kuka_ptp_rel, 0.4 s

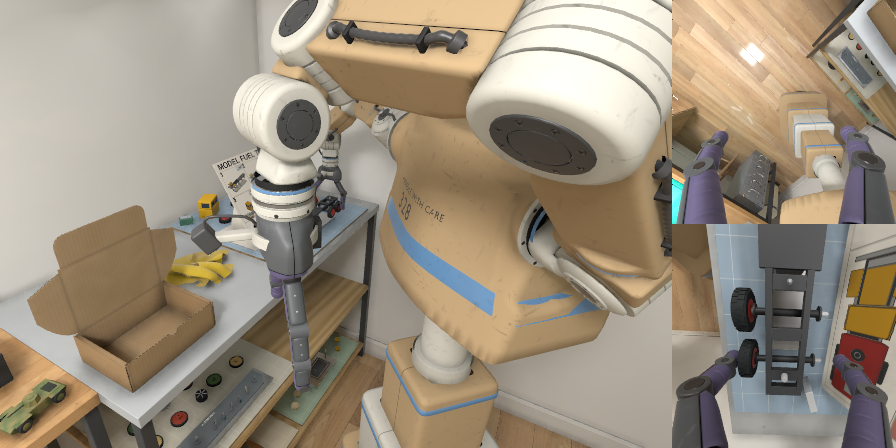R joints 42 98 -107 53 -32 39 111, 35 -776 73, 1 0 -100, 71 -71 1, 107, tips 0 -58 147, 0 66 147. L joints 135 20 -108 98 -84 41 -106, 364 186 377, 0 0 -100, 0 -100 0, 126, tips 0 75 146, 0 -74 147. Torso joints 608. Base. Camera 423 532 690, -27 -85 -46, -96 29 3

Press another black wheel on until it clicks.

R: PTP_REL {A1 0.07, A2 0.35, A3 0.19, A4 0.59, A5 -0.16, A6 -0.40, A7 -0.07}
R: GRIP(110.5)
R: SET_thumb({thumb_x 0.0, thumb_y -1.2, thumb_z -1.0})
R: SET_index({index_x 0.0, index_y -8.2, index_z 0.8})
L: PTP_REL {A1 0.01, A2 0.35, A3 0.00, A4 0.29, A5 0.02, A6 -0.08, A7 -0.02}
